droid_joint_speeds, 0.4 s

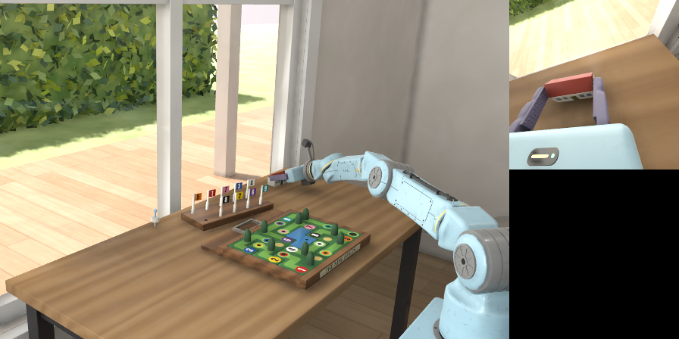R joints 40 83 14 27 61 28 81, 816 -465 812, 93 -13 -34, -14 -99 0, 72. Torso joints 423. Base. Camera -131 1047 1407, 56 -77 -31, -80 -60 5

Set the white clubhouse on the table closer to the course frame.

[-0.01, 0.02, -0.01, -0.04, -0.02, 0.03, 0.01, 0.55, 0.000, 0.000, 0.000, 0.000]
